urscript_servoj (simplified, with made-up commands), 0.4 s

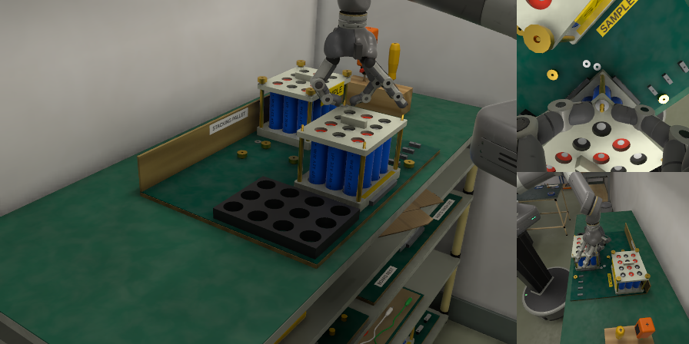R joints -54 73 -77 103 50 89 41, 605 40 154, 0 0 -100, -37 -93 0, 19, tips 0 -22 158, 30 123 159, 0 20 160, -30 122 160. Torso joints 838. Base. Camera -393 843 623, 77 -45 -45, -50 -87 2
servoj([-0.9479, 1.2749, -1.3483, 1.7989, 0.8679, 1.5481, 0.7158])
rq_move(224)
set_thumb([0.000, -0.022, 0.158])
set_index([0.030, 0.123, 0.159])
set_middle([0.000, 0.020, 0.160])
set_ring([-0.030, 0.122, 0.160])
set_torso([0.838])
set_base([0.000, 0.000, 0.0000])

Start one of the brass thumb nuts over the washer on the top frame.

servoj([-0.9499, 1.2652, -1.3476, 1.8012, 0.8649, 1.5406, 0.6943])
rq_move(220)
set_thumb([0.000, -0.026, 0.158])
set_index([0.030, 0.124, 0.158])
set_middle([0.000, 0.024, 0.160])
set_ring([-0.030, 0.124, 0.157])
set_base([0.000, 0.000, 0.0002])
